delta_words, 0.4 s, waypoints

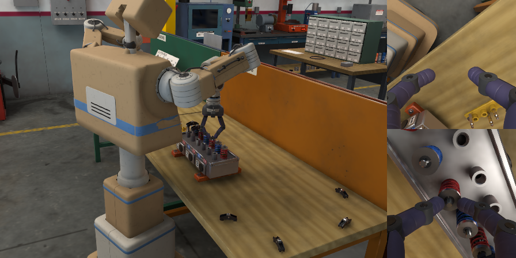R 97 604 1456, 1 100 0, -100 1 8, 14, tips 0 -16 145, 0 14 145. L -270 549 1723, 0 100 0, 16 0 99, 37, tips 0 27 146, 0 -26 146. Base. Camera 750, 1 37 93, 100 -3 0

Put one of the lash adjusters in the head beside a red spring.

R up 2 near 1 tipaway 0 open 14t500493501i500508501 L right 1 tipaway 0 close 1t500498500i500502500 B500500500
